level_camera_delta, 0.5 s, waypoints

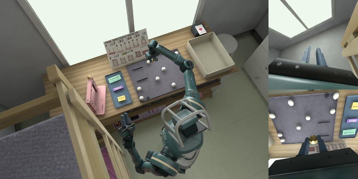R 63 1494 939, 0 100 0, -87 0 -48, 27. L -135 1233 377, -10 -69 72, -61 -53 -59, 20. Base. Camera 1800, -5 91 41, 100 6 0

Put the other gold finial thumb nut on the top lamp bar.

R500500500500500500473 L500500500 B522456656
